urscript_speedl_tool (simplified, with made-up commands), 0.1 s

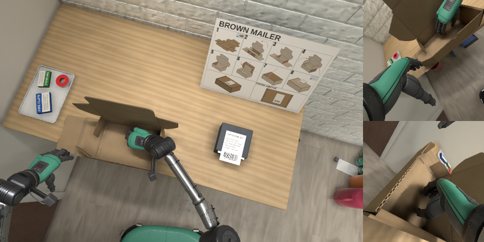R -157 1005 178, 3 97 24, -98 -2 20, 44, tips 15 17 125, 20 75 125, 4 77 126, -13 77 122, -27 79 110. L -408 891 53, -5 99 -16, -32 -17 -93, 96, tips 15 12 123, 21 -106 124, 4 -106 125, -12 -107 122, -28 -105 102. Base. Camera 1874, 0 97 25, 100 0 0

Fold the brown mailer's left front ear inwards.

right: speedl(in_tool([0.004, 0.004, -0.004, 0.00, 0.00, 0.00]), a=5)
right: rq_move(134)
right: set_thumb([0.000, 0.000, 0.000])
right: set_index([0.000, 0.000, 0.000])
right: set_middle([0.000, 0.000, 0.000])
right: set_ring([0.000, 0.000, 0.000])
right: set_little([0.000, 0.000, 0.000])
left: speedl(in_tool([0.003, 0.016, -0.004, 0.00, 0.00, 0.00]), a=5)
left: rq_move(0)
left: set_thumb([0.000, 0.000, 0.000])
left: set_index([0.000, 0.000, 0.000])
left: set_middle([0.000, 0.000, 0.000])
left: set_ring([0.000, 0.000, 0.000])
left: set_little([0.000, 0.000, 0.000])
set_base([0.000, 0.000, 0.00])
